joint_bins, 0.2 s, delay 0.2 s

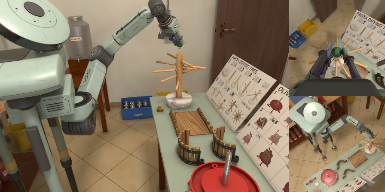R joints -69 116 56 76 -83 -95 -38, 786 277 387, 59 29 -75, 44 -90 0, 30. Torso joints 558. Base. Camera 302 -783 648, 22 86 -45, 96 -28 -5

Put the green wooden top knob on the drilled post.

128 127 128 129 129 128 128 0 128 128 128 128
